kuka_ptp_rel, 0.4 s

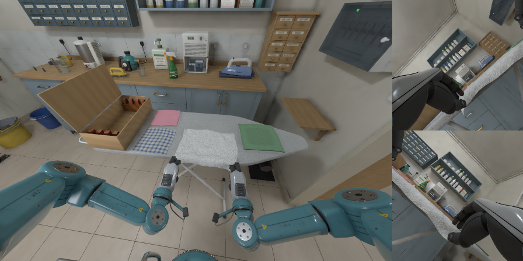R joints 58 30 -118 114 -45 -102 114, 440 -114 885, 77 -1 -64, 64 -1 77, 21, tips 15 29 125, 21 65 125, 4 65 125. L joints 58 34 -117 114 -47 -98 114, 448 122 886, 77 -1 -64, -64 1 -77, 9, tips 15 -35 124, 22 -59 126, 4 -59 125. Torso joints 335. Base. Head 6 43. Camera 141 8 1397, 73 7 -68, 10 -99 0

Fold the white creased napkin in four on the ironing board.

R: PTP_REL {A1 -4.38, A2 -0.99, A3 0.76, A4 -5.47, A5 -8.57, A6 -1.09, A7 1.23}
R: GRIP(35.6)
R: SET_thumb({thumb_x -0.2, thumb_y -5.1, thumb_z 0.0})
R: SET_index({index_x 0.0, index_y 5.5, index_z 0.0})
R: SET_middle({middle_x 0.0, middle_y 5.8, middle_z 0.0})
L: PTP_REL {A1 -5.06, A2 -0.90, A3 1.83, A4 -5.41, A5 -9.08, A6 -0.72, A7 1.06}
L: GRIP(23.3)
L: SET_thumb({thumb_x -0.2, thumb_y 5.1, thumb_z -0.2})
L: SET_index({index_x 0.0, index_y -5.4, index_z 0.0})
L: SET_middle({middle_x -0.1, middle_y -5.3, middle_z 0.1})
